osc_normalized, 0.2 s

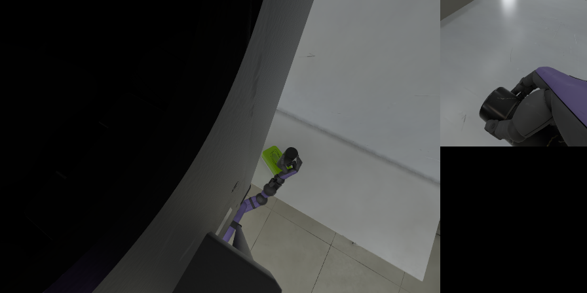R -171 -462 345, 44 -79 42, -90 -38 22, 55, tips 33 7 123, 21 78 123, 4 75 121, -7 29 63, -18 31 57. Base. Camera -84 -20 1440, 25 -25 -94, -85 -52 -8

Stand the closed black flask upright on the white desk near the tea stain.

[0.000, 0.000, 0.000, 0.000, 0.000, 0.000, 0.15, 0.000, 0.000, 0.000, 0.000, 0.000, 0.000, 0.000, 0.000, 0.000, 0.000, 0.000, 0.000, 0.000, 0.000, 0.000, -0.413, 0.000, 0.000]
